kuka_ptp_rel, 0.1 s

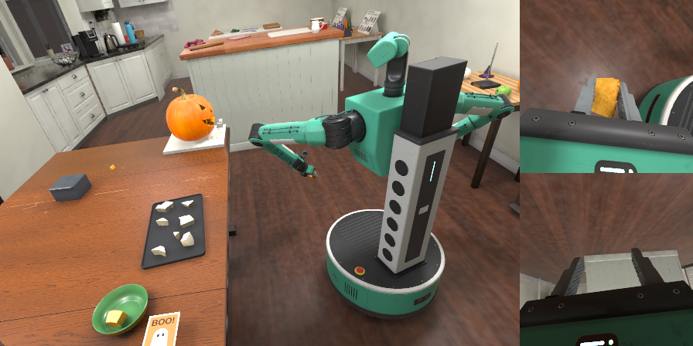R joints -34 75 -26 117 -28 -33 -80, 370 -453 459, 71 0 -71, 0 100 0, 70. L joints 78 33 -133 93 -40 4 -61, 526 94 448, 13 -64 -76, -92 -35 14, 31. Torso joints 406. Base. Camera -825 873 1489, 80 -25 -54, -37 -92 -12

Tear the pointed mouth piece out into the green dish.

R: PTP_REL {A1 -0.06, A2 0.15, A3 0.09, A4 0.15, A5 0.17, A6 -0.07, A7 -0.03}
L: PTP_REL {A1 0.13, A2 0.02, A3 0.03, A4 0.08, A5 -0.75, A6 0.08, A7 0.83}
L: GRIP(28.0)
SET_torso({t1 1.8})
